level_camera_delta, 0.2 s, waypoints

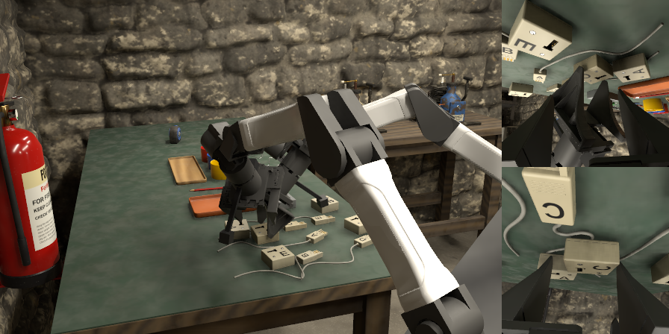R 25 507 1093, -62 77 -14, 28 5 -96, 75. L 0 447 1000, 27 70 66, -94 5 33, 75. Camera 1357, -1 31 95, 100 3 0

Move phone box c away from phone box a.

R501515499501500497500 L500500500500500500500
